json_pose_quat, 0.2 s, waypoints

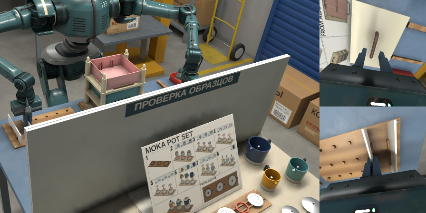R 349 -395 32, 0 1 -100, 0 -100 -1, 3. L 517 302 94, 1 0 -100, -100 -1 -1, 36. Base. Camera 1571 -776 1067, -61 54 -58, 58 80 14
{"right": {"position": [0.349, -0.395, 0.032], "rotation": [0.003, -1.000, 0.002, 0.002], "gripper": 0.003}, "left": {"position": [0.517, 0.302, 0.094], "rotation": [0.001, -0.709, 0.705, -0.004], "gripper": 0.036}, "base": [0.000, 0.000, 0.000]}

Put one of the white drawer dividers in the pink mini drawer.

{"right": {"position": [0.349, -0.393, 0.051], "gripper": 0.000}}
